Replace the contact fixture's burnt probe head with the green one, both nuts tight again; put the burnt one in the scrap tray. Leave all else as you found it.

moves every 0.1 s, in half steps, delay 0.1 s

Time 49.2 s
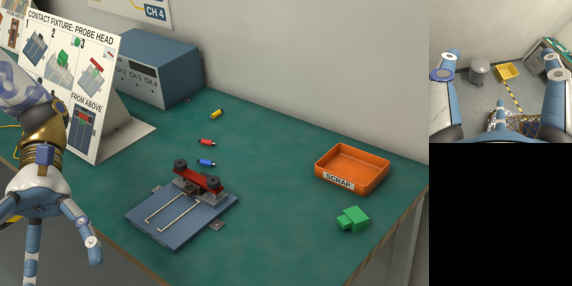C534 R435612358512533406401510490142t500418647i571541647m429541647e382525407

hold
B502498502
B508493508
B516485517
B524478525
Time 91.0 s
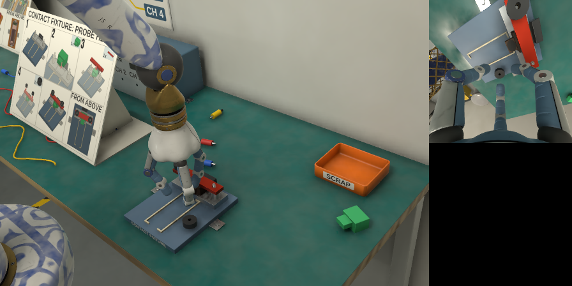C534 R474641429500600500593500463042t500471647i525515647m475515647e427516407

R493492539500610500500
R493494539500610500500
R493494537500610500500
R493494537500610498500
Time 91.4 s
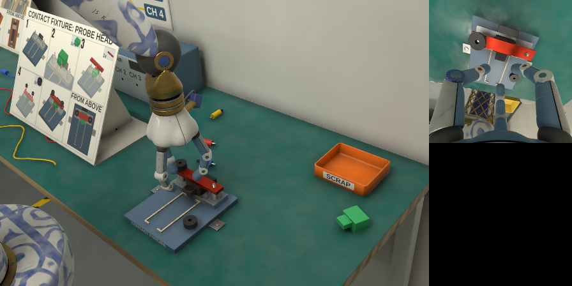C534 R473640438500600500526500404042t500471647i525515647m475515647e421519415

R493494537498610498500
R493496537498608500500
R493498537500608500500
R494500535500606500500
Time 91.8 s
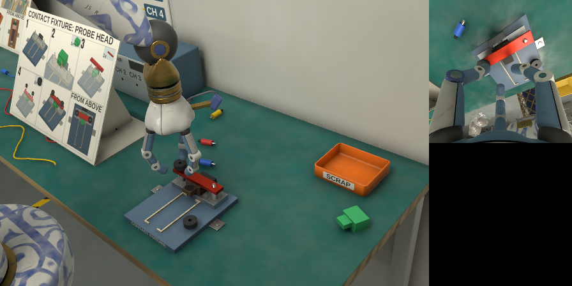C534 R472639445500600500457500410042t500471647i525515647m475515647e413524424

R494504533500596498500
R496514524500572498500
R498524514500544500500
R501528506500522500500
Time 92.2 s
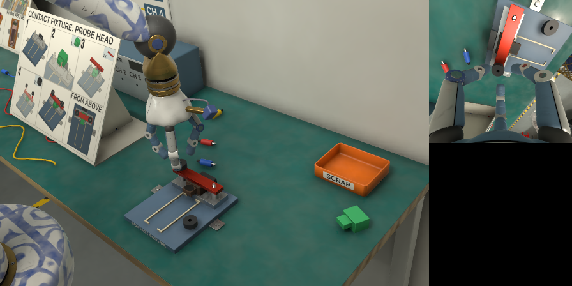C534 R471641452500600500413500451042t500471647i525515647m475515647e409530431

R502522502
R500512500
hold
hold
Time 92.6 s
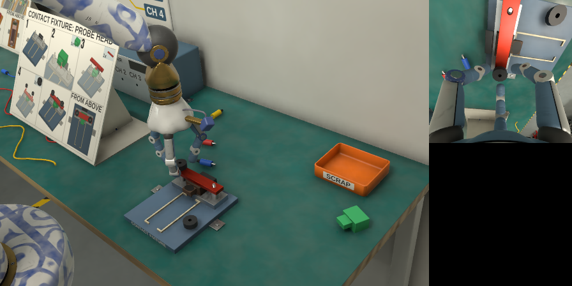C534 R471645452500600500410500457042t500471647i525515647m475515647e409532432

R500500500
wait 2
Rt500503500i497498500m503499500
R500502500t500505500i495497500m505497500
R502502498500498500500t500505500i495497500
R502500498500496500500t500505500i495497500m504497500
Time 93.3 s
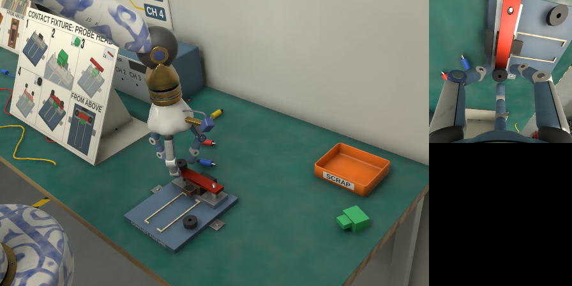C534 R471645452500600500410500456034t500475647i522513647m478513647e410532432

R502498500500494500500t500505500i495497500m505497500
R500500500500490500500t500505500i495497500
R500500500500480500500t500505500i495497500m505497500
R498500500500470500500t500500499i499499500m505497500
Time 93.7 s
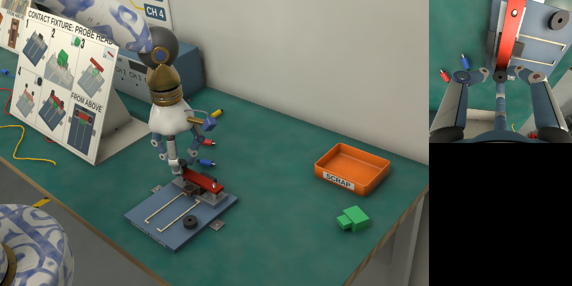C534 R471645452501600500416500446024t500479647i517511648m483510647e410532432

R498500500500454502500t500504498i495496497m505498498
R500500500500436502500t500511495i487491493m512494494
R500500500502414500500t500518492i481488488m518491489e517486483
R500498500502394500500t500518492i480487487m520490488
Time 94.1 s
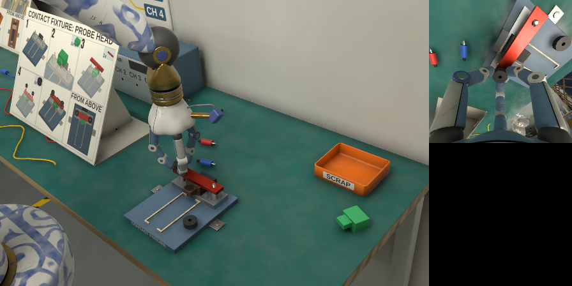C534 R471645452500600500447500415022t500480647i516510647m484508647e413529429

R500498500500386500500i480486487
R500498500500384500500
R498498500500384500500
R498498500500382502500
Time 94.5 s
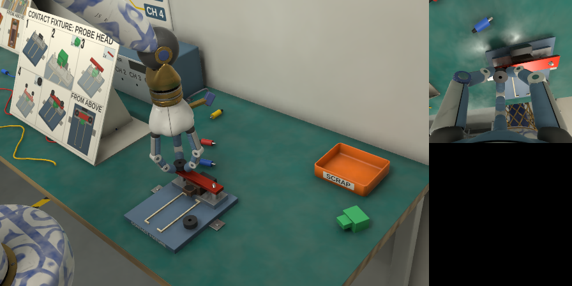C534 R471645452501600500530500404021t500481646i516510647m485509646e419526424

R498498500502382502500
R498498502502384502500
R498498502500384500500
R498498502500382500500
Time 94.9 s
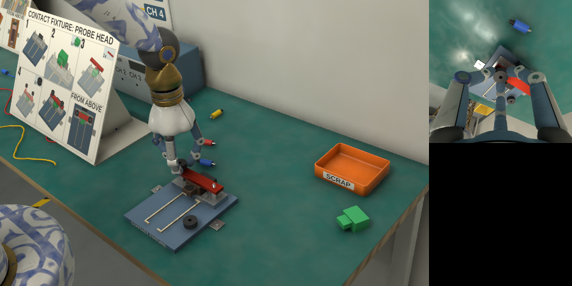C534 R471645452501600500592499461021t500481646i516511647m484509646e426524419

R498498500500384502500i481485488
R498498500500382502500
R498498500502384502500
R498498500502382502500
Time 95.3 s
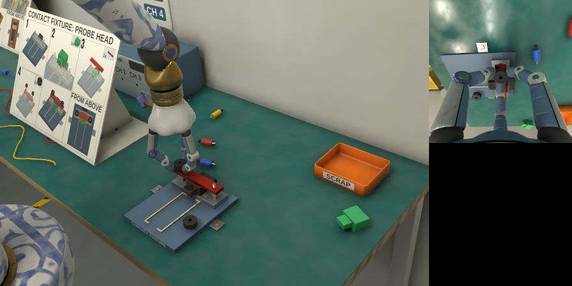C534 R471645452500600500589500545021t500482646i515511647m484509647e432522413

R498498502500382500500i481484488m520489488
R498498502500382500500
R496498499500384502500
R496498499500384502500
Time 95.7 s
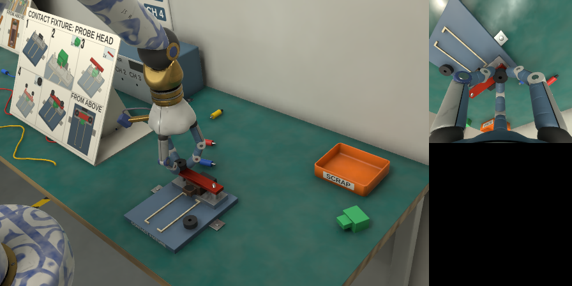C534 R472645452500600500523500597021t500481646i515511646m484509647e438522408

R496498499500382502500
R498498500500382500500
R498498500502384500500i483484488m521490487
R498498500502384502500
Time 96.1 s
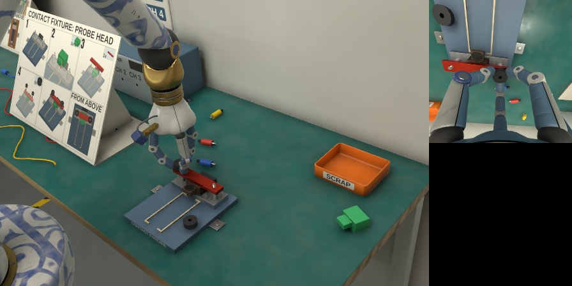C534 R471645452500600500432500573021t500480647i515510647m484508646e444523403

R498498500500384502500
R498498498500384500500m520491489
R498498498502382500500
R498498498502384500500
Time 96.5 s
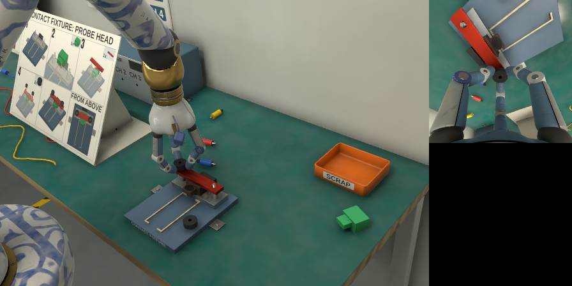C534 R471645452500600500400500506021t500480647i516509647m485509646e451525398

R498498500500384500500
R500498500500384500500
R500498500502384500500
R500498500502392500500
